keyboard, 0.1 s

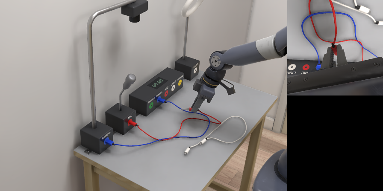R 215 906 1321, -35 94 3, -9 -1 -100, 12. Base. Camera 996, 1 54 84, 100 -2 0

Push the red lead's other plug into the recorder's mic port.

> a4 f4 w20 e5 x12
